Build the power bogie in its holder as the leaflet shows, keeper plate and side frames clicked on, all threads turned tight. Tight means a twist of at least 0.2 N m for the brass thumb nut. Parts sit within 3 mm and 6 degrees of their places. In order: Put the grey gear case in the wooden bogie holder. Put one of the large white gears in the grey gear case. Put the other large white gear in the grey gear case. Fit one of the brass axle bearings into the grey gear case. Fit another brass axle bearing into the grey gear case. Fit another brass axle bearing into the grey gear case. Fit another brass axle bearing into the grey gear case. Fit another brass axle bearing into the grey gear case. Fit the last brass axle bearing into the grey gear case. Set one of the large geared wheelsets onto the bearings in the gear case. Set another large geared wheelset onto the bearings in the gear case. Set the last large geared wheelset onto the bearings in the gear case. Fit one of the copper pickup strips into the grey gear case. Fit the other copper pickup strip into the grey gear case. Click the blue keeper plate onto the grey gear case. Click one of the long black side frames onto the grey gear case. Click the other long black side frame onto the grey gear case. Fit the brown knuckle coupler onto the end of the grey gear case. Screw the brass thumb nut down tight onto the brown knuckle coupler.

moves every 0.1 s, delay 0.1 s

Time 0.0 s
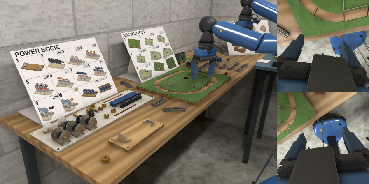C521 R650562591500600500588500548094e717528554 L578585515500600500588500548094e651540485

hold
B501499502
B504497508
B509493517
L500500501 B513489525
B517486533
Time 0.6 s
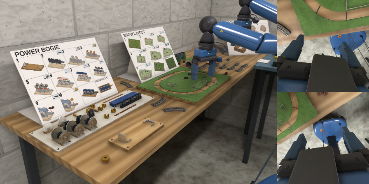C521 R646562591500600500585500552094e714528558 L578585512500600500585500552094e652540486

B521484540
B525481546
B528479552
B531477559
B533475563
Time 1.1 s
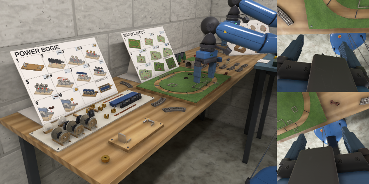C521 R630562594500600500574500567094e703527573 L577585503500600500574500567094e655540490

B535474567
B537473570
B538472572
B538472572
B539472572
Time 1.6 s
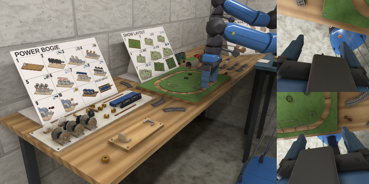C521 R609562591500600500556500583094e687527587 L580585491500600500556500583094e658540496

B538473571
B536473569
B534474566
R501499499 B533476562
B531478557
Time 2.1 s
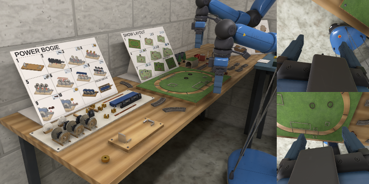C521 R585562582500600500530500595094e659527601 L586585477500600500530500595094e659540505

B527479552
B523481546
B520484538
B516488531
B512491523
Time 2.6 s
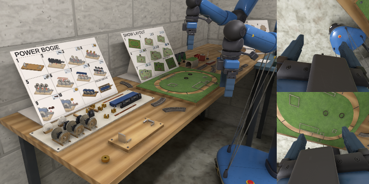C521 R573563574500600500515500599094e645528605 L590585471500600500515500599094e659540510

B507494515
B503497507
hold
hold
R502504504500499500500
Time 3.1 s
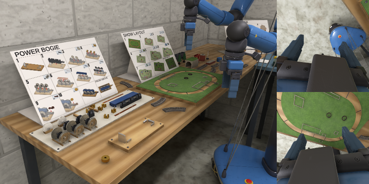C521 R571562572500600500511500599094e640528605 L592585469500600500511500599094e659540511

R502509510500498500460
R503511520500496500460
R505510529500494500460
R508510539500492500460
R510510548500490500468
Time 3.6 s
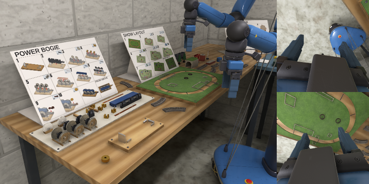C521 R573567582500600500503500600068e644531610 L592585469500600500511500599094e659540511

R510510556500488500500
R510510560500488500500
R509511561501488500500
R508511561501487500500
R507510562501487500500
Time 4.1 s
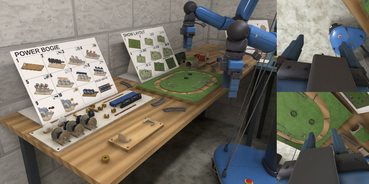C521 R579573614500600500481500598043e654537622 L592585469500600500511500599094e659540511

R507510562501487500500
R506510562501487500500
R505510562501487500500
R504510562500487500500
R503510562500487500500
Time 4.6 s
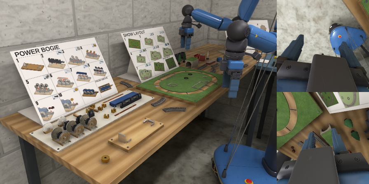C521 R583579648500600499457501590043e659538631 L592585469500600500511500599094e659540511

R502510563501488500500
R501510563501488500500
R501510563501487500500
R500510562501487500500
R499509558501488500500
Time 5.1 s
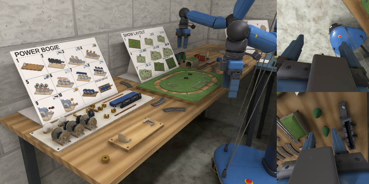C521 R584585682500600499436501577043e654535642 L592585469500600500511500599094e659540511

R499508553501489501500
R499504544501491501500
R498502534501493500500
R498506523501496500500
R499512514501498500500
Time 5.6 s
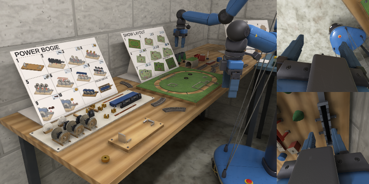C521 R584589707500600499423501564043e646528657 L592585470500600500511500599094e659540511

R500515506
R500514501
R500509500
hold
hold
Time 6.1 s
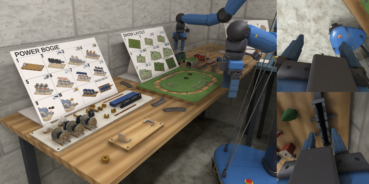C521 R584595709500600500423500564043e645527658 L592585469500600500511500599094e659540511

hold
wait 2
R499509500500499500500
R499518500
R499521500
R499520501
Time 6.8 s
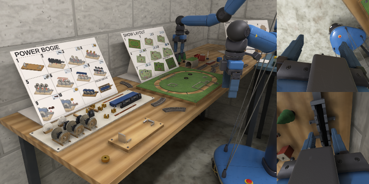C521 R584600709500600500422500563043e645526659 L592585469500600500511500599094e659540511

R500516500
R501511500501500500477
R500506500
R500501500500500501500
hold
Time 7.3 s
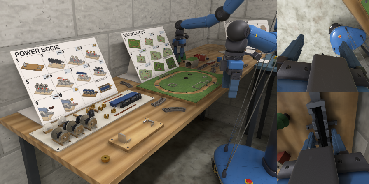C521 R584607709500600500422500563035e643525660 L592585469500600500511500599094e659540511

hold
R500500500
R500498500 L500499500
R500486500 L500493500
R500472500 L500487500
R500461500 L501484500
R501456499 L501485500
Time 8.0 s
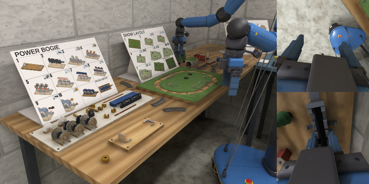C521 R584601709499600500422499563030e645526659 L592582470500600500511500599094e658540511

R504459497500502499500 L500491499
R508468493500506499500
R514482486499511500500
R520494478499515500500
R525499468500521500500
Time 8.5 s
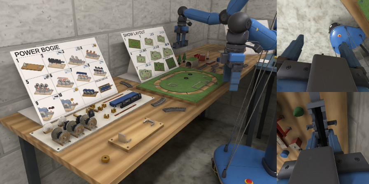C521 R588582704499600500431500572030e652532652 L592579469500600500511500599094e657540510

R528499458500526499500
R529500449499530499500
R527500444499533500500
R524500441500534500500
R521500439500533500500
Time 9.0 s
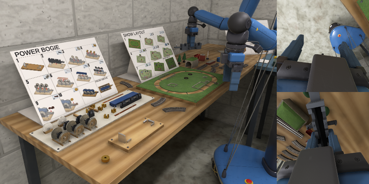C521 R603582678500600501479499598030e671540634 L592578469500600500511500599094e657540510

R518500438499533500500
R516500438499534500500
R514501438499534500500
R512501437499533500500
R511500436499534500500
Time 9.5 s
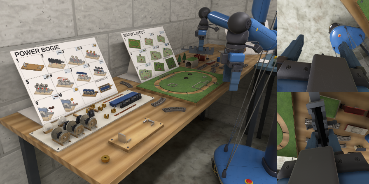C521 R611582647500600501536499593030e686542626 L592579469500600500511500599094e657540510

R510500437499534500500
R508500437499533500500
R508500436498534500500
R507500435498534500500
R505500435499533500500
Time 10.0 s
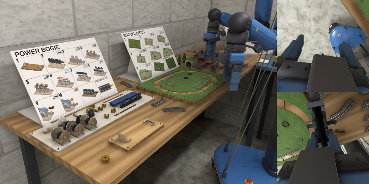C521 R616582613500600501585499553030e692541628 L592578469500600500511500599094e657540510

R505500435499534500500
R504500435499534500500
R503499439499531500500
R503498444499528500500
R502495454499524500500
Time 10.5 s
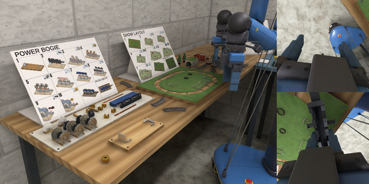C521 R619582578500600501600500493030e681542624 L592579469500600500511500599094e657540511

R501493464499518500500
R500492475499512500500
R500492485500507500500
R500494494500503500500
hold
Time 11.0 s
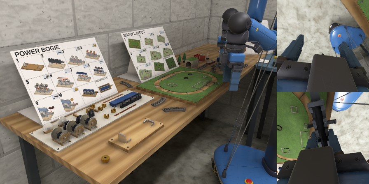C521 R619579561500600500593500463030e673540616 L592579469500600500511500599094e657540510

hold
hold
R500502499 L500502500
R500508499e500509500 L500508500e500509500
R501514500e500517500 L501515500e500517500
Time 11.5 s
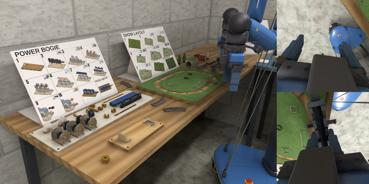C521 R619580560500600500593500462030e673542616 L592580469500600500511500599094e657541511

R501516501e500519500 L501516500e500518500
R500511500e500512500 L500511500e500512500
hold
hold
hold
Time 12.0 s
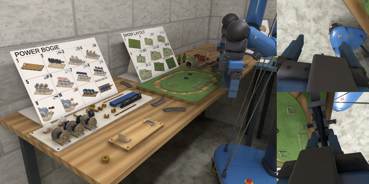C521 R619585560500600500593500462030e673547616 L592585469500600500511500599094e657547510

B501502500
B503506499
B506512497
B508518496
B511523495
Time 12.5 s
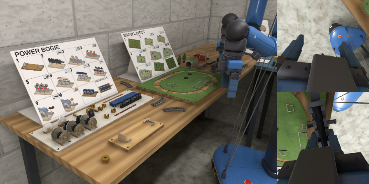C521 R617585558500600500592500462030e672547613 L590585467500600500512501599094e656547508

B513528493
B516534492
B518539491
B520542489
L499501499 B522546488
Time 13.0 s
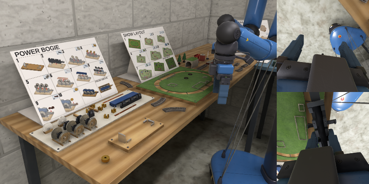C521 R606585543500600500591500459030e663547598 L576585453500600500515500599094e644547494

B524551488
B526555487
B527557486
B528559486
B529561486
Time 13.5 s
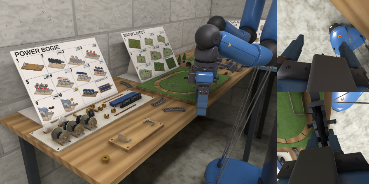C521 R585585517500600500589500454030e644547567 L550585429500600500520500598094e619547464

B531563485
B531564484
B531565484
B531565484
B531565484
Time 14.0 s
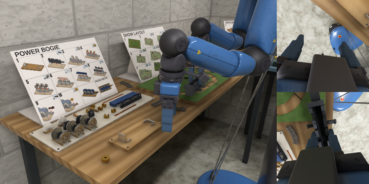C521 R560585491500600500586500449030e622547538 L520585405500600500526500597094e591547436

B530564485
B530563485
B529560485
B528558486
B526556487
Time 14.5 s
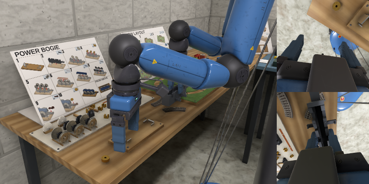C521 R538585469501600500583500444030e604547515 L493585386500600500531500595094e568547415

B525553487
B523549488
B521545489
B519541490
B517536491
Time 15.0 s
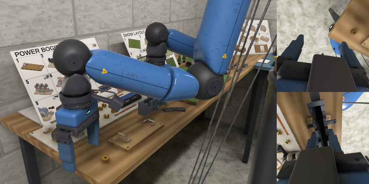C521 R517585451501600500580500440030e585547493 L468586369500600500535500593094e544547395

B515531493
B512526494
B510521495
B507515496
B505509498
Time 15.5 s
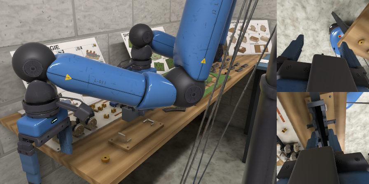C521 R505586441501600500579500438030e572547480 L454586361500600500538500593094e528547383

hold
hold
hold
hold
hold
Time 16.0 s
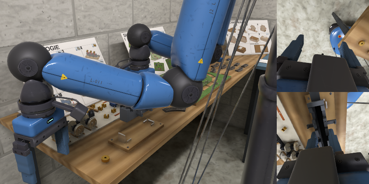C521 R504585441500600500579500438030e571547479 L453585361500600500538500593094e527547383

hold
hold
hold
hold
R500511498
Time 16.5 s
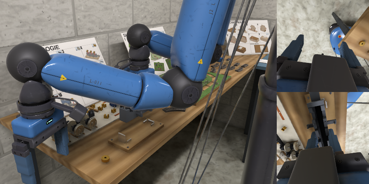C521 R504585441501600500579500438030e571547479 L453585361500600500538500593094e527547382

R499523496
R499523495
R499516495500501501500
R500508496
R501502499
